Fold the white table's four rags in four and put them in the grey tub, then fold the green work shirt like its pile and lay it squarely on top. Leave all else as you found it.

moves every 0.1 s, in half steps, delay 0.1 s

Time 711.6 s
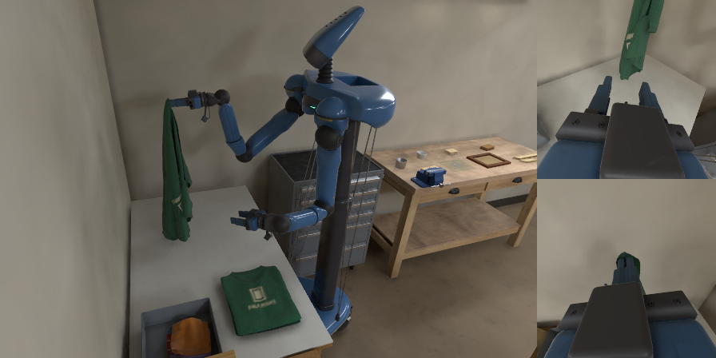C528 R395612626403507475475500597002e476682655 L471718564416522550552500586050e573721592

hold
hold
hold
hold
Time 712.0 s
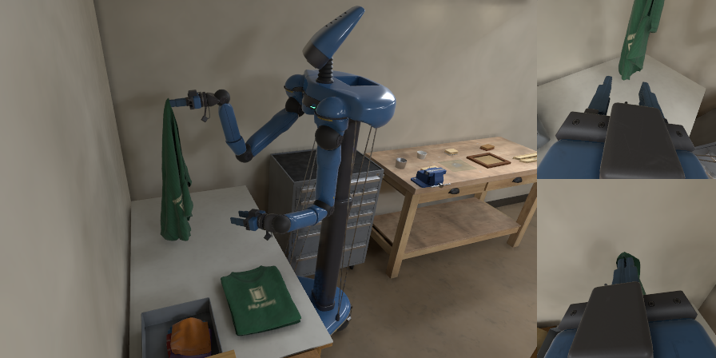C528 R395612626403507475475500597002e476682655 L471718564416522550552500586050e573721592

hold
hold
hold
hold
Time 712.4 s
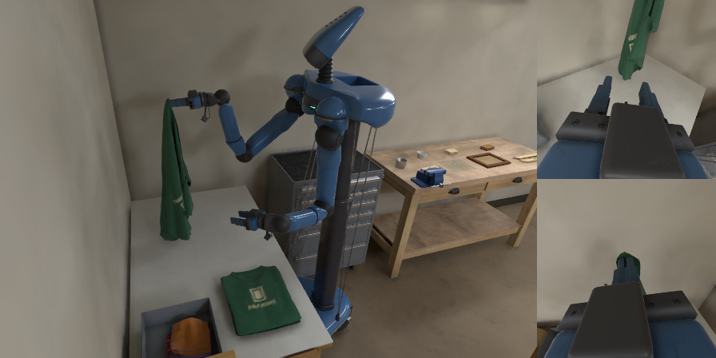C528 R395612626403507475475500597002e476682655 L471718564416522550552500586050e573721592

hold
hold
hold
hold
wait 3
